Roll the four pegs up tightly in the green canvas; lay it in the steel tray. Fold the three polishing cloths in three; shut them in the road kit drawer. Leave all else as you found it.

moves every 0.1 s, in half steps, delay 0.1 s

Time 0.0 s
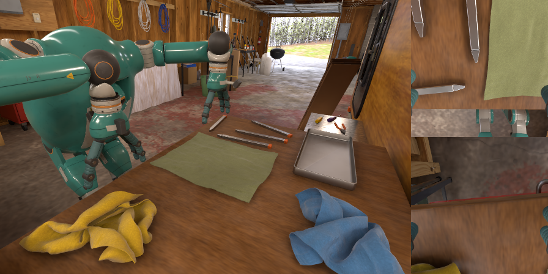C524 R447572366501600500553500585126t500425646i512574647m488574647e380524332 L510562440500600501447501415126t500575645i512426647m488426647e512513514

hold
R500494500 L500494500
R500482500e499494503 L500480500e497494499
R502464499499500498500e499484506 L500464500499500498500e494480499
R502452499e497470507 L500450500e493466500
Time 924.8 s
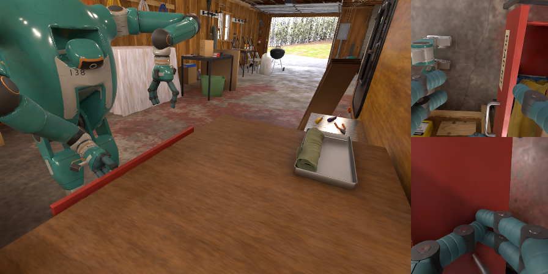C524 R434605396577543452461590518000t500500643i512504646m488504646e384531368 L458561470500600500587500451070t500544645i512457646m488458647e481486539

R551502468492502489500t500503499i500494498m500494498
R550502470494502489500t500504498i500493497
R547502472494502489500t500505498m500493498
R541500474494502492500t500506497i500493496m500493497e513496508
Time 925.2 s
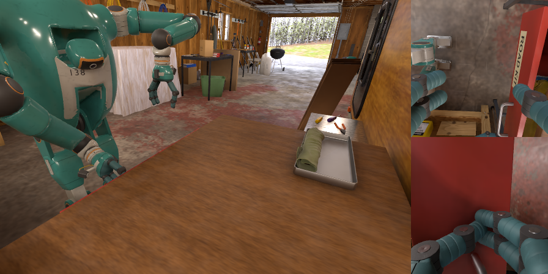C524 R443605391580534450469594514000t500499643i512504646m488504645e385532370 L458561470500600500587500451070t500544645i512457646m488458647e481486539

R537500477i500492496m500492497
R536498478498502497500t500507496
R531498479t500508496i500491496m500492497
R525498483498502497500m500491497
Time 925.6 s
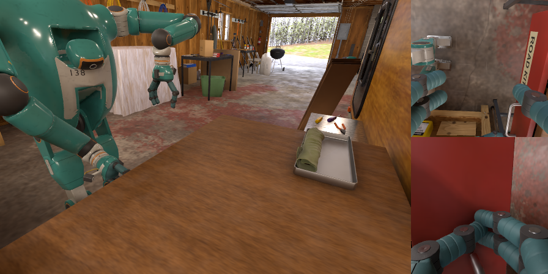C524 R448606388580531449471595512000t500500642i512503645m488503645e387532371 L458561470500600500587500451070t500544645i512457646m488458647e481486539

Rt500509495i500490495m500491496
R514498489t500510495m500490496
Rt500511494i500489495m500489496
Ri500489495m500489496
Rt500512493i500488494m500488495
R514496489t500508496i500491496m500491497
R516496488t500501499i500497498m500497499
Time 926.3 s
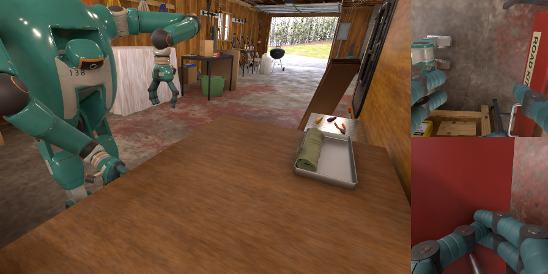C524 R450606387581530449471595511000t500500642i512503645m488502645e387532371 L458561470500600500587500451070t500544645i512457646m488458647e481486539

R518496487t500496501i500501500m500501501
R518498487t500496501m500502501
R520498487t500504498i500494498m500495499
R520498487t500514492i500486493m500487494
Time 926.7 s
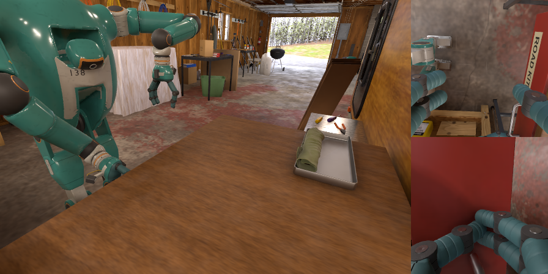C524 R450606387581530449472595511000t500498642i512504645m488503645e388531371 L458561470500600500587500451070t500544645i512457646m488458647e481486539

R520498487t500518490i500484492m500485493
R522496486t500517489i500484491m500485492
R522494486t500517489i500483491m500484492
R522494486t500517489
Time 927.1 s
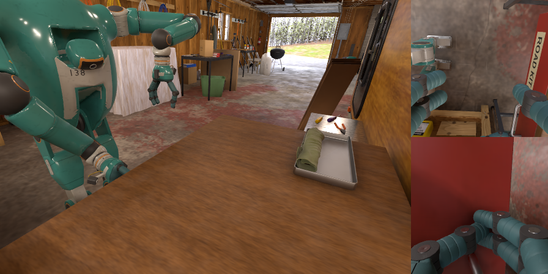C524 R452606386580530449471595511000t500501641i512502645m488502644e388531371 L458561469500600500587500451070t500544645i512457646m488458647e481486539

R523494485t500518489i500482491m500483492
R525494483t500518488i500482490m500483491
R523494485t500517489i500483491m500484492
R523494485t500511493i500488494m500488495
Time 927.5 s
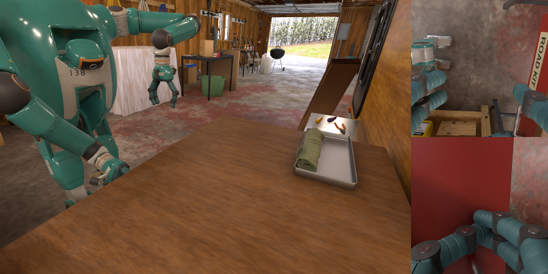C524 R454606384580530449471595511000t500502641i512502645m488502644e388531371 L458561469500600500587500451070t500544645i512457646m488458647e481486539

R523494485t500505496i500492496m500493497
R523496485t500500499i500497499m500498500
R523496485t500494502i500502501m500503502
R522496486i500503501
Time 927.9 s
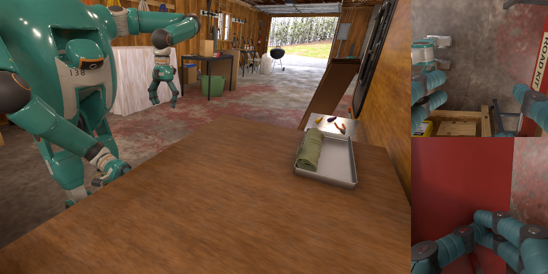C524 R456606383580530449472595511000t500499642i512502645m488502644e389530371 L458561470500600500587500451070t500544645i512457646m488458647e481486539

R522496486m500503502
R522498486t500504498i500496498m500497499
R522498486t500514492i500487494m500488495
R525496483t500521486i500482490m500483491
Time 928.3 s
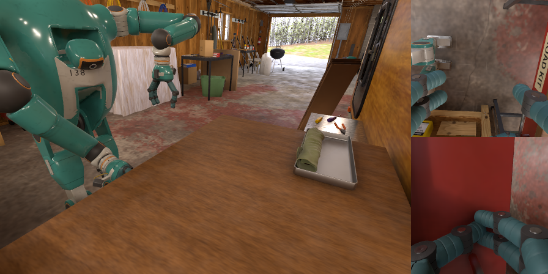C524 R458606383580530449471595511000t500499641i512503644m488502643e389530371 L458561470500600500587500451070t500544645i512457646m488458647e481486539

R527494482t500520488
R528492481
R502500499500500500500m500484493
hold
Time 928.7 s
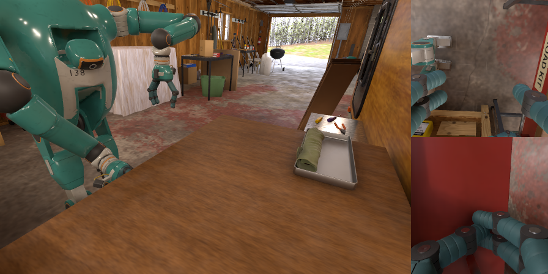C524 R458607382580531449471595512000t500502640i512501643m488501642e389530371 L458560470500600500587500451070t500544645i512457646m488458647e481486539

Ri500483491
hold
Rt500517488m500486493
Ri500484491
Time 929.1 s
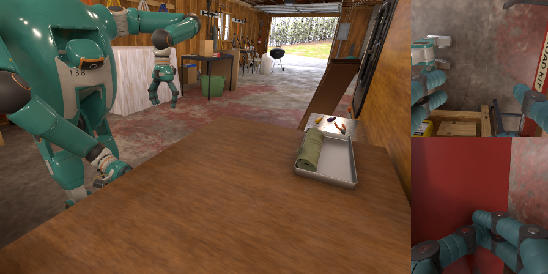C524 R457607383580531450471595512000t500502641i512501644m488500643e389530371 L458561470500600500587500451070t500544645i512457646m488458647e481486539

R497500502t500515489i500487493m500488494 Lt500505500i500495500m500494500
R478498511t500504495i500496497m500497498 L501500502
R460496523t500491502i500507502m500507502 L502500503
R446492528501502502500t500485504i500512504m500512504 L504500505
R442490529502502503500t500482504i500515504m500516504e492502493 L505498506t500507500i500493500m500494500
